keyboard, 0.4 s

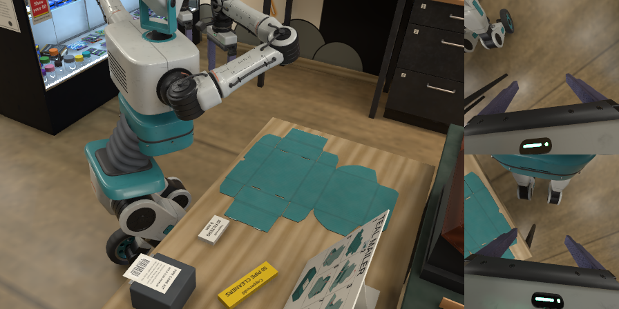R -14 720 1430, 0 100 0, -48 0 88, 128. L -189 801 1848, 0 100 0, -48 0 88, 128. Base. Camera 939, 2 60 80, 100 -4 0

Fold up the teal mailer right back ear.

R> d1 L> w1 B -1 0 -4.8
